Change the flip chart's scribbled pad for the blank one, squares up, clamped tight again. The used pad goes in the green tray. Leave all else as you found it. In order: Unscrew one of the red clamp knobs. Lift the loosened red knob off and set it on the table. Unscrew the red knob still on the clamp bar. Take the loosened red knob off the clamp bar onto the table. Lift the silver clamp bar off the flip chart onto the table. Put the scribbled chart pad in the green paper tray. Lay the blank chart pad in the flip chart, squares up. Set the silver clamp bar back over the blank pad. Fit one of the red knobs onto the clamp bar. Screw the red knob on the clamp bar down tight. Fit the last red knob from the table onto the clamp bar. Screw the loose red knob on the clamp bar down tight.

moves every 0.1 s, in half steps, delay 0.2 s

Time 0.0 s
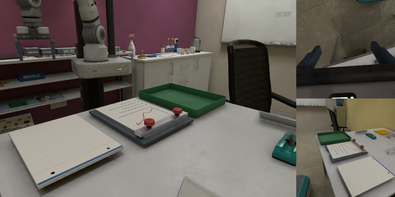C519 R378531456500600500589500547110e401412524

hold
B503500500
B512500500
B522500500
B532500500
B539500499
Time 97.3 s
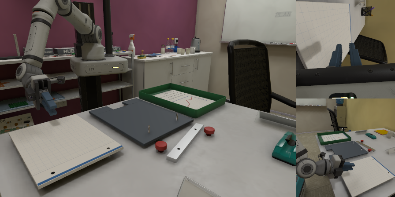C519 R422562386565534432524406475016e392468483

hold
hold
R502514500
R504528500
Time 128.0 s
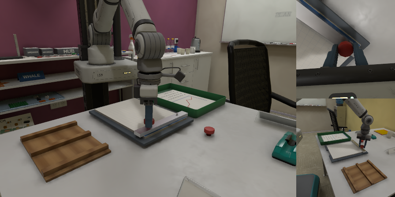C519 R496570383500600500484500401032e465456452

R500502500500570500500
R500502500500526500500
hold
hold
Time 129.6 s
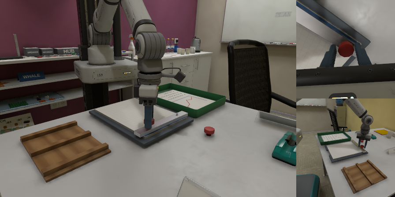C519 R496570384500600500500500400041e465456452

R500498500500380500500
R500500500500380500500
R500500500500380500500
R500500500500380500500
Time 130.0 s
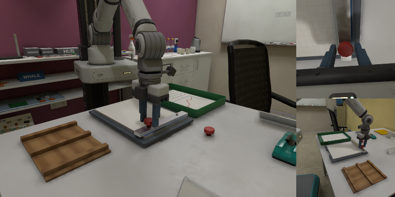C519 R496570383500600500578500437041e465456452

R498498500500380500500
R498498500500380500500
R500500500500380500500
R500500500500380500500
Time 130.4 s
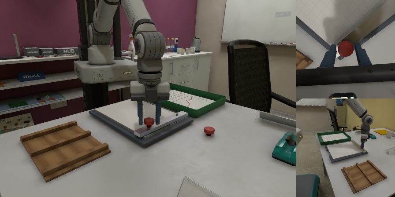C519 R496570383500600500598500522041e465456452

R500500502500380500500
R500498502498380500500
R500500500498380500500
R500500500500380502500
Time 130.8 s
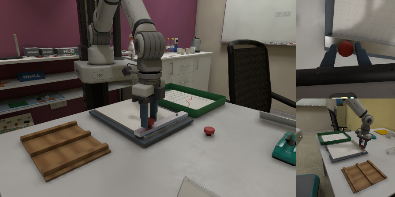C519 R496570383500600500544500590041e464456452

R500500500500380502500
R500498500500380500500
R500498500500388500481
R500500500500430500500
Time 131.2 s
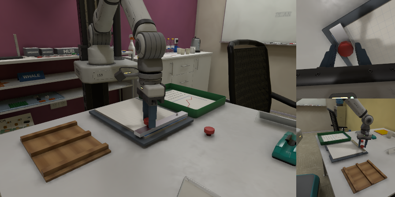C519 R496570383500600500457500590041e465456452

R500500500500474500500
hold
hold
hold
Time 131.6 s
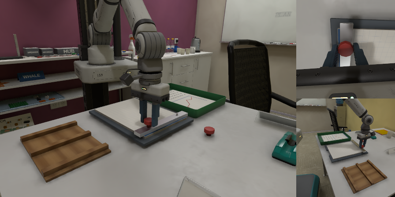C519 R496570383500600500423499564032e465456452

R500500500498508500500
R500500500498550500500
R500500500500596500500
R500500500500616498500
R500500500500620498500
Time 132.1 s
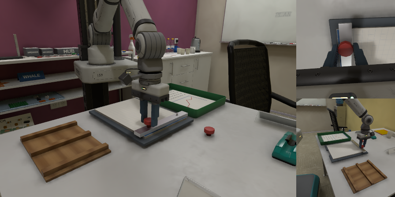C519 R496570383499600500434500575032e465456452

R500500500500620500500
R500500500500620500500
R500500500500620500500
R500500500500620500500
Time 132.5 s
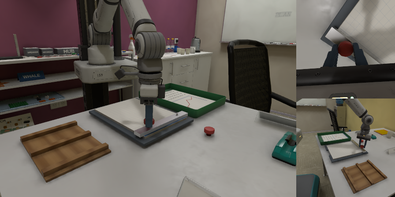C519 R496570383500600500516500599032e465456452

R500500500500620500500
R500500500500620500500
R500500502500620500500
R500500502500622500500
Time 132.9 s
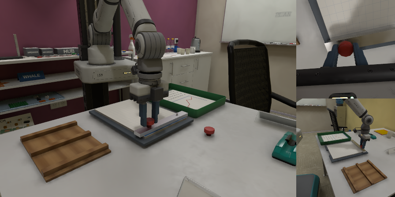C519 R496570383500600500587500549032e465456452

R500500502500622498500
R500500502500620498500
R500500500500620500500
R500500500500620498500
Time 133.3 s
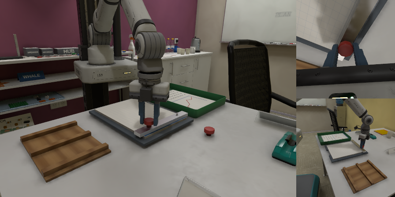C519 R496570383500600500593500462032e465456452

R500500500500620498500
R500500500500620500500
R500500500500620500500
R500500500500620500500
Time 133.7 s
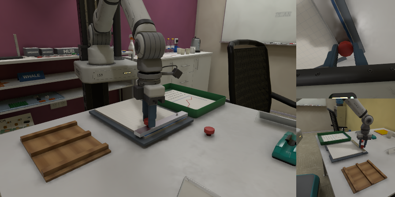C519 R496570383500600500528500404032e464456452

R500500500500622500500
R500500500500614500500
R500500500500570498500
R500500500500526498500
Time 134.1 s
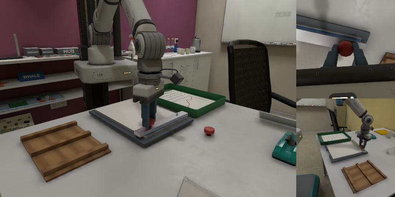C519 R496570383500600500442500418032e465456452

hold
hold
hold
hold
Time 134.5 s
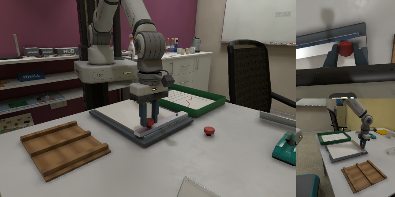C519 R496570383500600500420500440032e465456452

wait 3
R500500498500500500510
R500500498500500500509
hold
hold
R500500502
hold
R500500500500472500500
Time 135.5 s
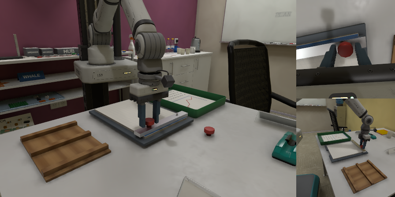C519 R496570383500600500420500440041e465456452

R500500500500424500500
R500500500500392500500
R500498500500382500500
R500498500500380500500
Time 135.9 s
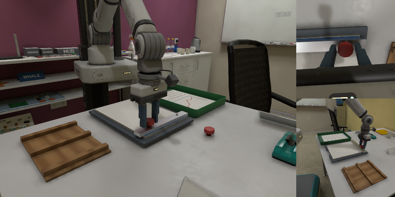C519 R496570383500600500438500422041e465456452

R500500502500380500500
R500500502500380500500
R500498500500380500500
R500498500500380500500
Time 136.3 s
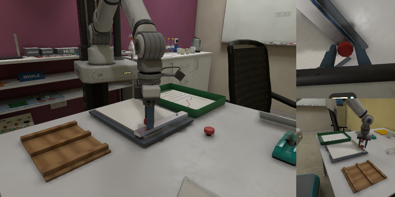C519 R496570383500600500521500402041e465456452

R500500500500380500500
R500500500500380500500
R500500500500378500500
R498500500498378500500
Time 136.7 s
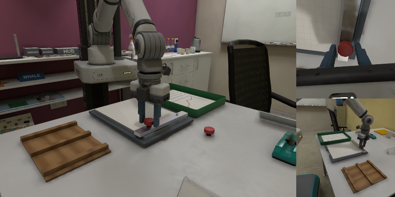C519 R496570383500600500590500456041e465456452

R498500500498380500500
R500498502500380502500
R500498500500380502500
R500500500500380500500
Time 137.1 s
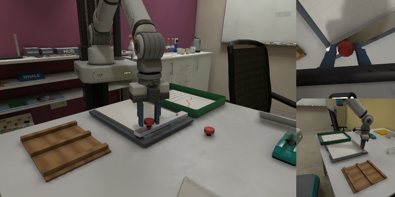C519 R496570383500600500590500543041e464456452

R500500500500380500500
R500500500500380500500
R500500500500380500500
R500500502500380500500
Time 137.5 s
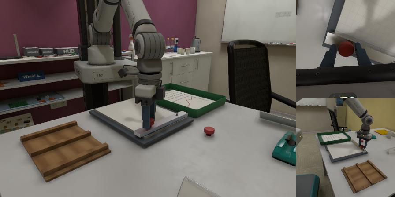C519 R496570383500600500522500597041e465456452

R500498502498380500500
R500498500498406500481
R500500500500454500500
R500500500
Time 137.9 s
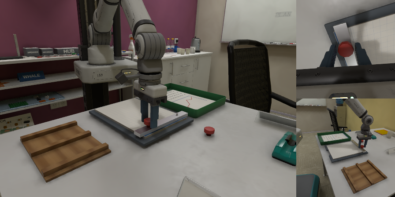C519 R496570383500600500438500578041e465456452

hold
hold
hold
R500500500500526500500
R500500500500574500500
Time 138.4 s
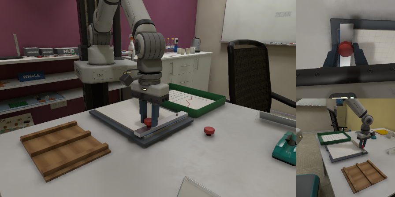C519 R496570383500600500423500564032e465456452

R500500500500608500500
R500500500500620500500
R500500500500620500500
R500500500500620500500
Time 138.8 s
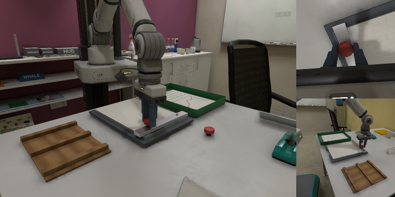C519 R496570383500600500460500592031e465456452

R500500500500620500500
R500500500500622498500
R500500500500622498500
R500500500500620498500
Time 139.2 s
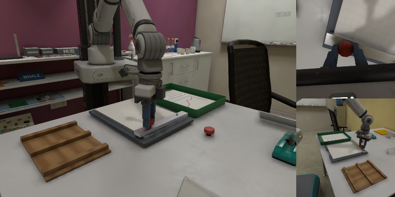C519 R496570383500600500547500588031e465456452

R500500500502620498500
R500500500502620498500
R500500498500620498500
R500500498500620498500
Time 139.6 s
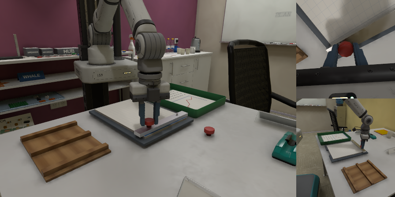C519 R496570383500600500598500518031e465456452

R500500498500622498500
R500500498500622498500
R500500500498620500500
R500500500498620500500
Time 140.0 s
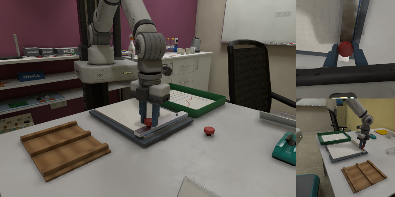C519 R496570383500600501575501434031e465456451

R500500500500620500500
R500500500500620500500
R500500500500620500500
R500500500500622500500
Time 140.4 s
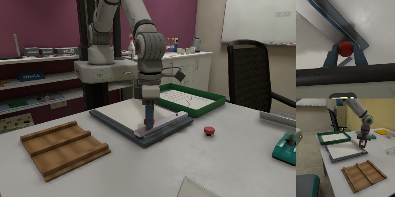C519 R496570383500600500495500400031e465456452

R500500500500594500500
R500500500500546500500
hold
hold
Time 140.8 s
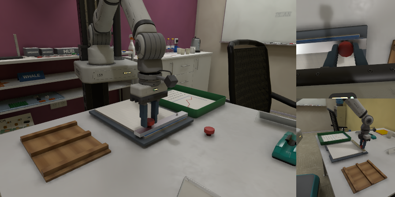C519 R496570383500600500423500436031e465456452

R500500500500500500510
hold
hold
hold
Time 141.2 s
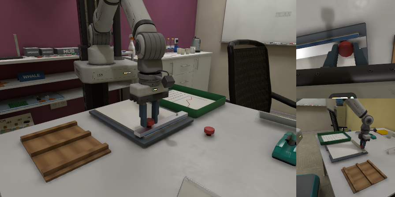C519 R496570383500600500420500440033e465456452

R500498500500492500500
R500500500500454500500
R500500500498412500500
R500500500498394500500
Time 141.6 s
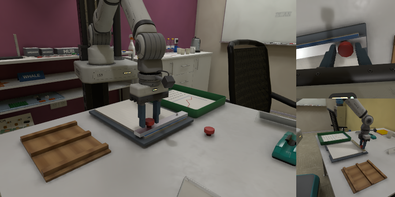C519 R496570383500600500421500439041e465456451

R500498500500390500500
R500498500500390500500
R498500500500390500500
R498500502500390500500
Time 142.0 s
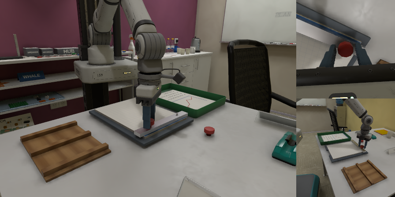C519 R496570383500600500482500402041e465456452

R500500500500390500500
R500498500500390500500
R500500500500390500500
R500500500500390500500
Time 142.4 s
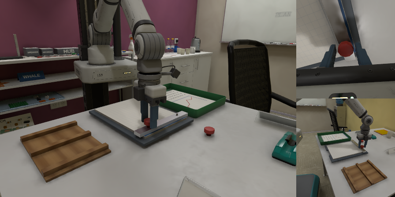C519 R496571383500600500560500420041e465456452

R500500500500390502500
R500498502500390502500
R500498502500390500500
R500500500500390500500
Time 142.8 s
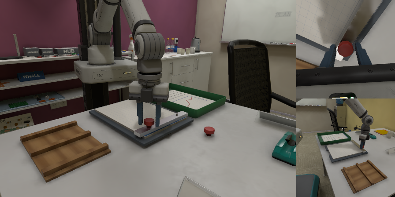C519 R496571383500600500599500489041e465456451

R500500500500390500500
R500500500500390500500
R500498500500390500500
R500500500500390500500
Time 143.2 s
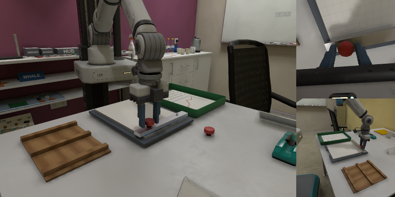C519 R496571383500600500575500566041e465456451

R500500500500390500500
R500500500498390500500
R500498500498390500500
R500498502500390500500
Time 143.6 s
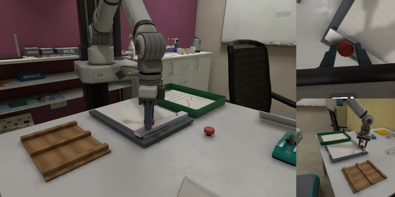C519 R496571383500600501503499600041e465457451

R500500500500396500480
R498500500500436500500
R498500500500478500500
R500498500500496500500
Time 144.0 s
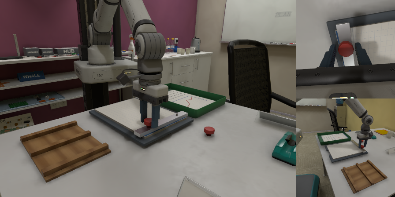C519 R496571383500600500430500571041e465456451

hold
hold
R500500500500510500500
R500500500500550500500
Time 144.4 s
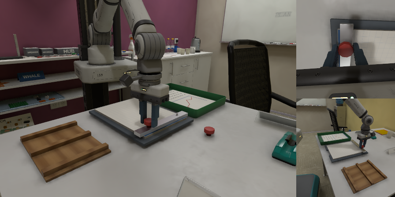C519 R496571383500600500423500564032e465456451

R500500500500594500500
R502500500500616500500
R502500500500620500500
R502500500500620500500
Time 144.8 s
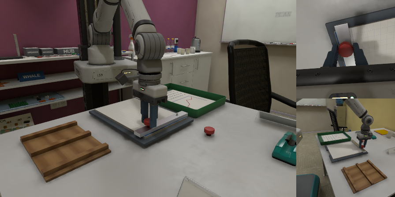C519 R496571383500600500451500587032e465456451

R502500500500620500500
R502500500500620500500
R502500498500620500500
R502500498500622498500
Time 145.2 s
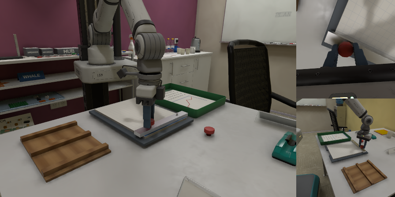C519 R496571383500600500537500593032e465456452

R500500498500622498500
R500500498500620498500
R500500498500620498500
R500500498500620498500
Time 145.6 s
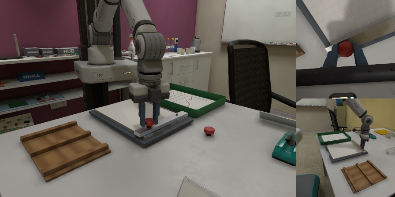C519 R496571384499600500596500528032e465456452

R500500498500620498500
R500500498500620498500
R500500498500622498500
R498500498498622500500
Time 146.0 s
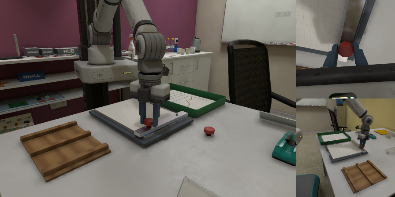C519 R496571384500600500582501443032e465456452

R498500498498620500500
R498500500500620500500
R498500500500620500500
R498500500500620500500
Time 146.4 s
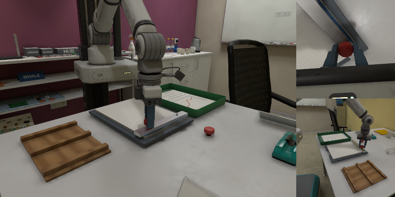C519 R496571383500600500506500400032e465457451

R498500500500612500500
R498500500500570500500
R500500500500526500500
hold
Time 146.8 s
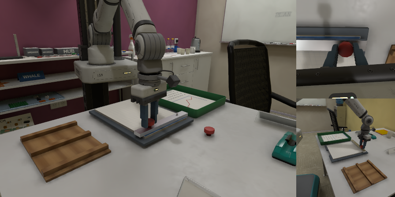C519 R496571383500600500427500431032e465456451

hold
R500500500500500500510
R500500500500500500509
hold
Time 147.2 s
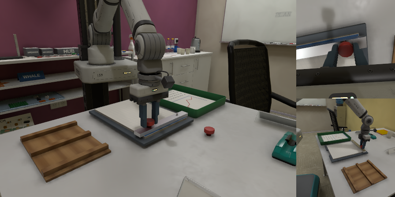C519 R496571383500600500420500440032e465457451

hold
R500498502500492500500
R500498500500452500500
R500498500498410500500
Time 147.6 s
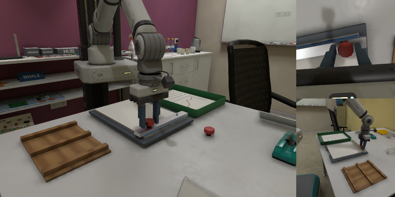C519 R496571383500600500420500440041e465457451

R498500500498390500500
R500500502500386500500
R500500500500384500500
R500500500500384500500
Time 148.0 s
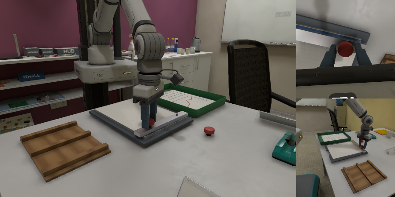C519 R496571383500600500464500407041e465456452

R500498500500386500500
R500498500500386500500
R500500500500386500500
R500500500498386500500
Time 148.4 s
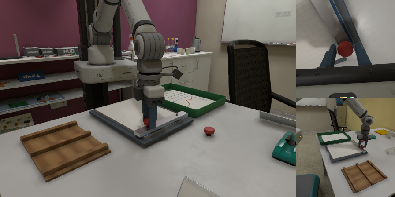C519 R496571383500600500547500412041e465456451

R500500500498386500500
R500500502500386502500
R500500500500384502500
R500500500500384500500
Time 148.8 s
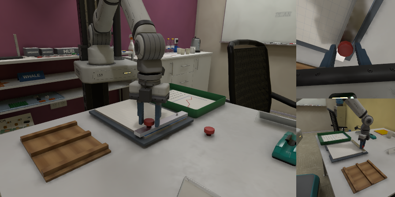C519 R496571383500600500597500477041e465456451

R498498500500386500500
R498498502500386500500
R500500500500386500500
R500500500500386500500
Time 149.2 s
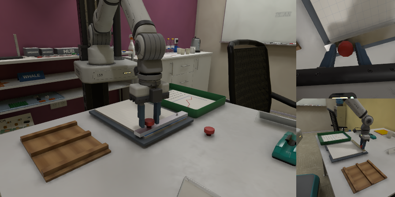C519 R496571383500600500581500559041e465457451

R500500500500386500500
R500498500498386500500
R500498500498386500500
R500500502500384500500
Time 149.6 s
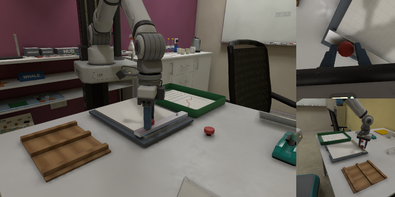C519 R496571383500600500509500600041e465457451

R500500500500384500500
R500500500500386500500
R500498500498386500500
R500500500498394500481
